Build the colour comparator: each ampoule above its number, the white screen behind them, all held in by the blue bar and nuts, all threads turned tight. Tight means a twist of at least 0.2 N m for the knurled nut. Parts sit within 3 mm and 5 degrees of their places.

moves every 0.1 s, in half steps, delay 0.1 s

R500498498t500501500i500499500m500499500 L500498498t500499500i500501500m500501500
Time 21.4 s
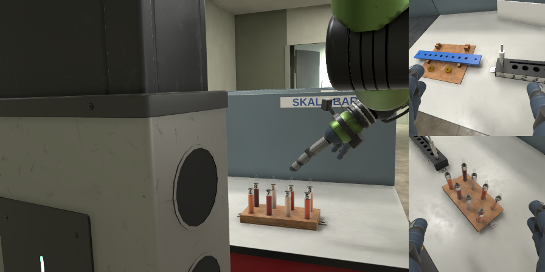C508 R565546467469569566585488552126t500425646i512574647m488574647e552492368 L415546508497554584595528486126t500575645i512426647m488426647e456493401

R512502501497508497500t500509500i500491500m500491500 L502500498502504509500t500491500i500509500m500509500
R530508505491518494500t500512500i500488500m500488500 L508502500504512519500t500488500i500512500m500512500
R557516509482534490500t500511500i500489500m500489500 L516504502506522536500t500489500i500511500m500511500
R586522511474550488500t500510499i500490499m500490499 L522504503509530551500t500489500i500511500m500511500
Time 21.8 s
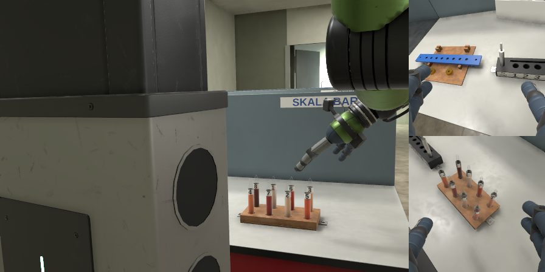C508 R569547468475572565588488547112t500435646i512564647m488564647e552492368 L416546508496553585592535482113t500566646i512436647m488436647e457493400

R604522511471564485500t500511500i500489500m500489500 L528502502511538562500t500489500i500511500m500511500
R613520507471572485500t500511500i500489500m500489500 L533502501510542566500t500489500i500511500m500511500
R615514501474574486500t500512500i500488500m500488500 L535498500510546566500t500489500i500511500m500511500
R613506497478576489500t500511500i500489500m500489500 L535498498510548566500t500489500i500511500m500511500
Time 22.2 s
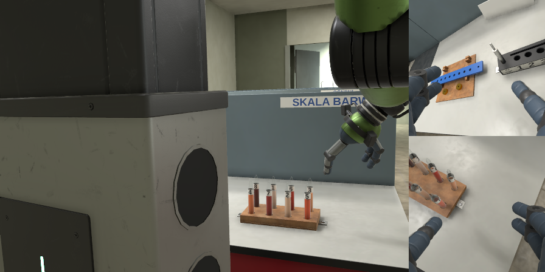C508 R587552470504583555598486513087t500447646i512552647m488552647e554492370 L421547509498546589567566467088t500553646i512448647m488448647e458492397

R610498494481576492500t500511500i500489500m500489500 L538496496510550564500t500489500i500511500m500511500
R607494491485578493500t500511500i500488500m500488500 L538496494510550564500t500489500i500512500m500511500
R603488488489578493500t500512500i500488500m500488500 L539496492511552562500t500489500i500512500m500512500
R601484488495580495500t500512500i500488500m500488500 L539496490509552561500t500488500i500512500m500512500
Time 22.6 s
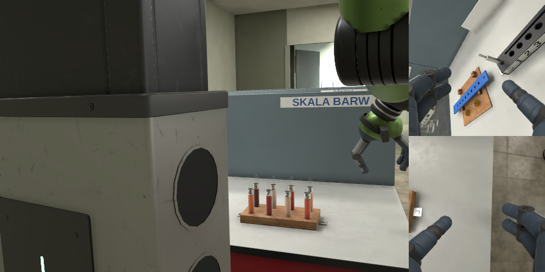C508 R610552468533588534591480465057t500462646i512536647m488536647e557491373 L429546509510542590519588457059t500539646i512463647m488462647e458491390

R595478487498580498500t500512500i500488500m500488500 L539496490509554559500t500488500i500512500m500512500
R591476486504580499500t500513500i500488500m500488500 L540496488507554559500t500497500i500501500m500501500
R587470487508578500500t500504500i500498500m500498500 L538496486507554559500t500490497i500508498m500508498
R583468488514578501500t500509497i500493498m500493498 L536496484505554561500t500495500i500505500m500505500
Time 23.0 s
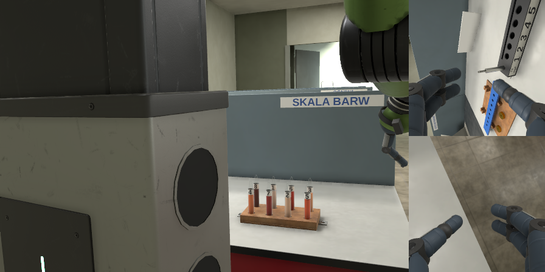C508 R625548466545588518568480430033t500475646i512525647m488525647e559490375 L435546507522543588478590462042t500530646i512471647m488470647e458491387

R577464493520576502500t500505500i500495500m500495500 L533496481505556561500t500495500
R575460496526574502500t500509497i500492498m500492498 L531496480505556559500t500499500i500501500m500501500
R566462500526564502500t500516494i500487496m500487496 L530496478505556559500t500487496i500510497m500510497
R551468501524552501500t500501500i500498500m500498500 L528498477505556559500t500499500i500501500m500501500
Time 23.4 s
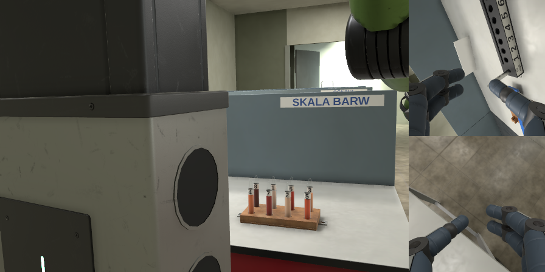C508 R641542465549587506526493404015t500485643i512517645m488517645e563489377 L442546504535552578433572482028t500522645i512477646m488477646e456489381

R533478501518534502500t500506498i500494499m500494499 L521496480504550554500t500502501
R514486501t500491504i500505503m500505503 L514498485502534537500
Rt500494503
hold
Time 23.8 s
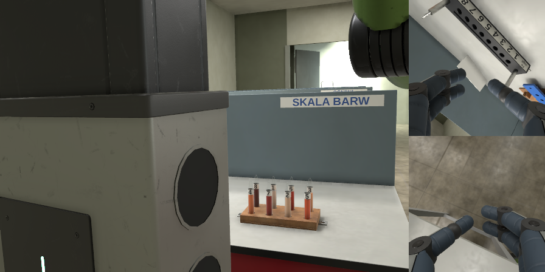C508 R645539465549587506511500401013t500485643i512515646m488515646e564488378 L445546501538560570415553501029t500523645i512477647m488477647e454488378

hold
Ri500501500m500501500
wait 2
R499498496 L497498497
R499498496500502500500
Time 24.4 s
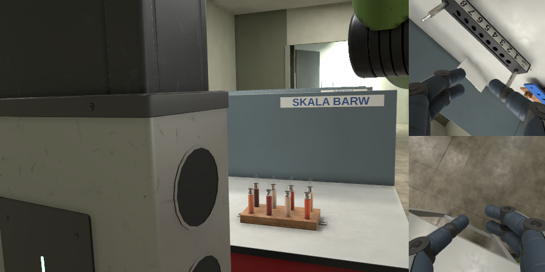C508 R645539465549587506511500401021t500481646i512519647m488519647e564488378 L445546501538560570415552502030t500524645i512477647m488477647e454488378

hold
R498498498
hold
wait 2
B500504499
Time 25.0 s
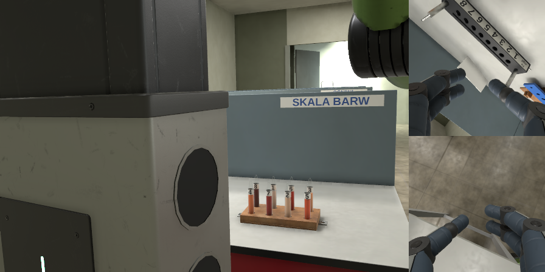C508 R645539465549587505510500401021t500481646i512519647m488519647e564488378 L445545501538560570415552502030t500524645i512477647m488477647e454488378

B500510497
B499517495
B499524494
B499531492
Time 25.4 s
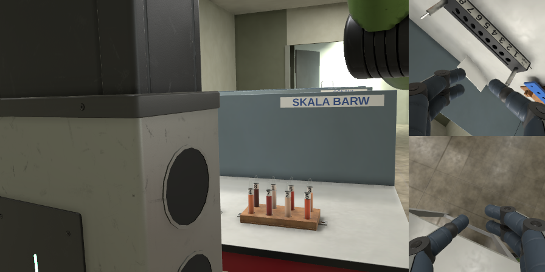C508 R643539465549587505509501400021t500481646i512519647m488519647e561488379 L444545502539560570415552502030t500524645i512477647m488477647e451488380

B499537490
B498542489
B498547488
B498552486
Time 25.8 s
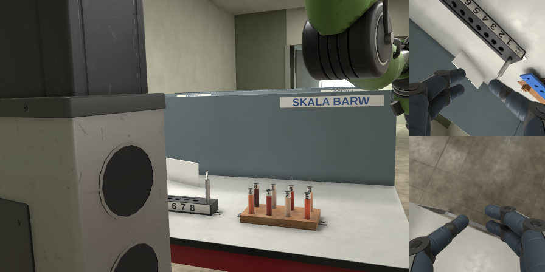C508 R630539469549587503506500400021t500481646i512519647m488519647e543488386 L432545513541560568415552505030t500524645i512477647m488477647e434488391

B499556484
B499560483
B498563483
B498566483
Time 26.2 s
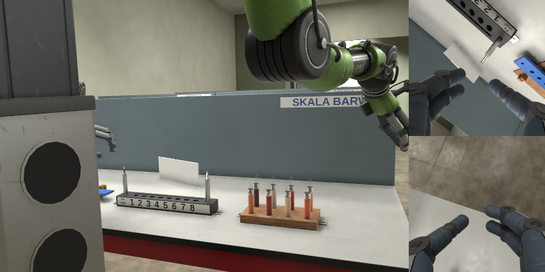C508 R616539473549587501502500400021t500481646i512519647m488519647e528488393 L420545525544560567415552509030t500524645i512477647m488477647e418488402

B498568482
B498569481
B498570481
B498570482
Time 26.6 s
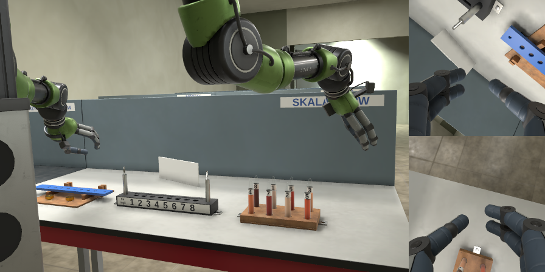C508 R596539480549587499497500400021t500481646i512519647m488519647e504488405 L403545543547560564416552513030t500524645i512477647m488477647e395488420

B498569482
B498567482
B499565482
B499562483
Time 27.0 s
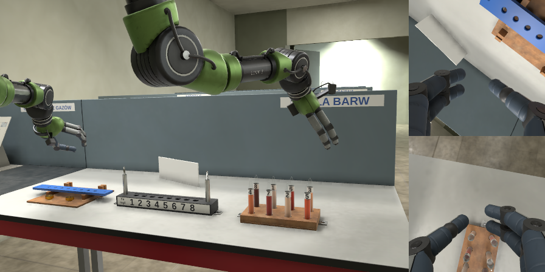C508 R576539489549587496491500400021t500481646i512519647m488519647e480488419 L387546562551560561417552518030t500524645i512477647m488477647e372488439

B498558484
B498554485
B498550486
B499545488
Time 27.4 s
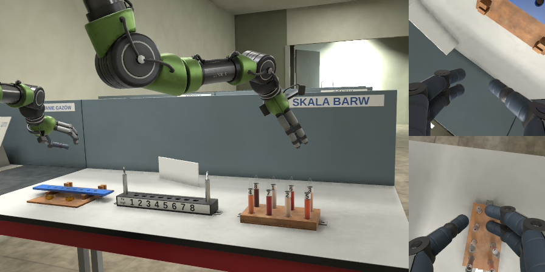C508 R559539497549587493486500401021t500481646i512519647m488519647e460488432 L374546579554560559418552522030t500524645i512477647m488477647e354488457

B499540490
B499534491
B499528492
B499521494
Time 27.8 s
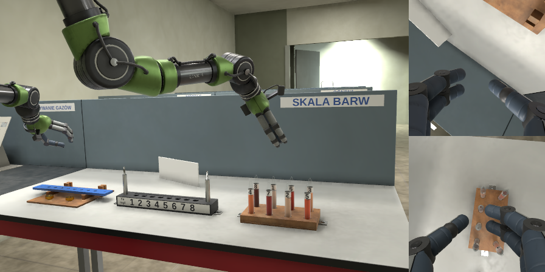C508 R548539503549587492483500401021t500481646i512519647m488519647e447488441 L365546592556560557418552524030t500524645i512477647m488477647e342488470

B499514496
B500507498
hold
hold
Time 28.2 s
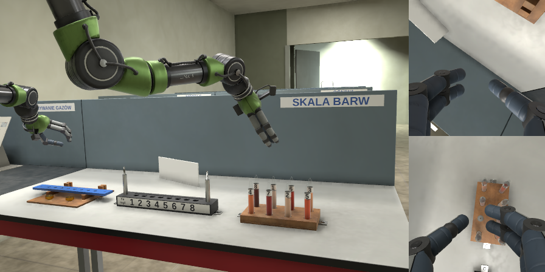C508 R544539505548587491482500402021t500481646i512519647m488519647e442488445 L363546596557560556419552525030t500524645i512477647m488477647e337488475

hold
hold
hold
hold
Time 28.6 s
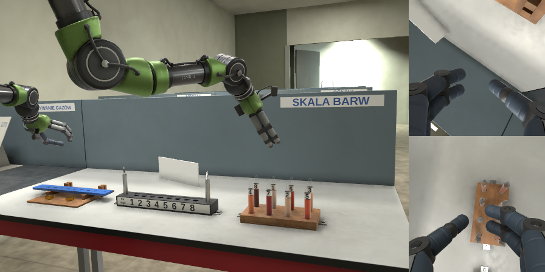C508 R545539505548587491482500402021t500481646i512519647m488519647e442488445 L363545596556560556419552526030t500524645i512477647m488477647e337488475

R498502500 L498504500
R498514498e502516500 L498516500e500516502
R500530498e502530500 L500530498e500532502
R498536498e500540500 L498536498e500540500
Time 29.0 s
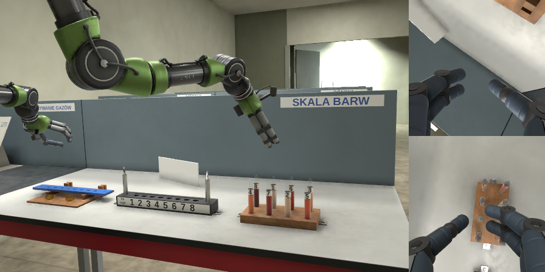C508 R544540505548587491482500402021t500481646i512519647m488519647e442489445 L363546596557560556419552525030t500524645i512477647m488477647e337488475

R498528500e502532500 L498526500e500532500
R498512500
hold
L498500498
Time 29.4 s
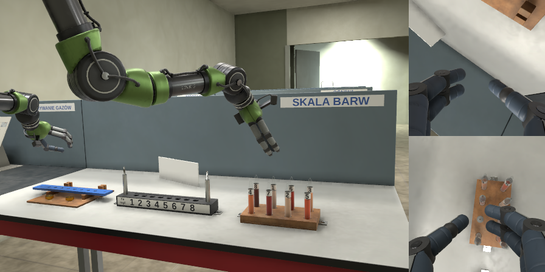C508 R545545505548587491482500402021t500481646i512519647m488519647e442495445 L363552596556560556419552526030t500524645i512477647m488477647e337494475

hold
hold
hold
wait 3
L498498500
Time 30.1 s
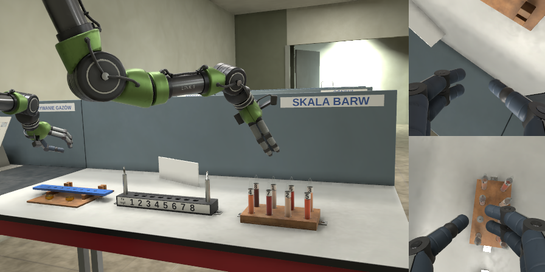C508 R545545505548587491482500402021t500481646i512519647m488519647e442495445 L363552596556560556419552526030t500524645i512477647m488477647e337494475

hold
hold
L498500500
R498500500 L498502500
R498502500
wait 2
L498500498
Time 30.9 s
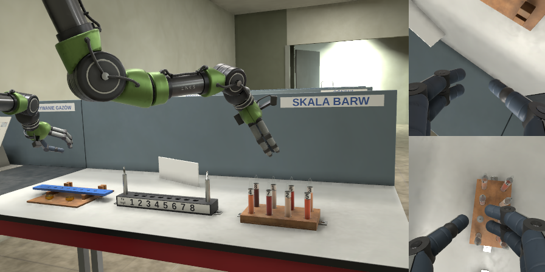C508 R544545505548587491482500402021t500481646i512519647m488519647e442495445 L363552596556560556419552526030t500524645i512477647m488477647e337494475

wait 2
R498514498
R498532498500498500500
R499550496
R498560498
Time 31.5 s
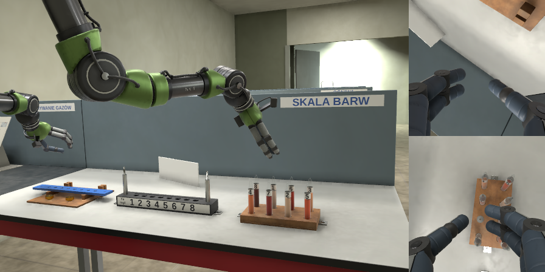C508 R544549505548587491482500402021t500481646i512519647m488519647e443494445 L363552596556560556419552526030t500524645i512477647m488477647e337494475

R498564498
R498566498
R498566500
R498564498
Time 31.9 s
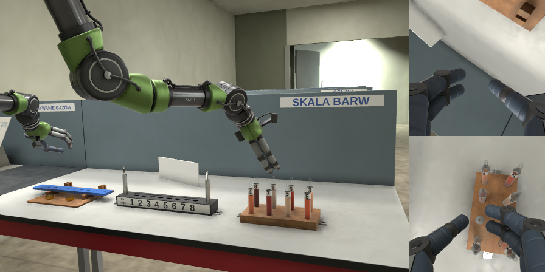C508 R545559505548587492482500402021t500481646i512519647m488519647e444494446 L363552596556560556419552526030t500524645i512477647m488477647e337494475

R498560500
R498552498
R496534499
R498516500
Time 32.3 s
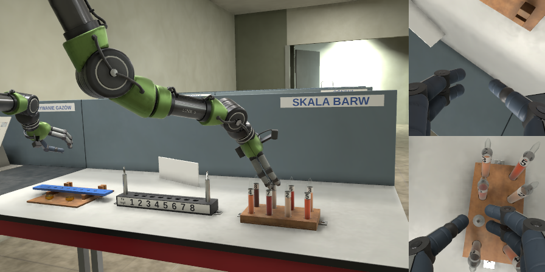C508 R545570505548587491482500402021t500481646i512519647m488519647e446493447 L363552596556560556419552526030t500524645i512477647m488477647e337494475

hold
hold
hold
R498500500t500505500i500495500m500495500
R498502500
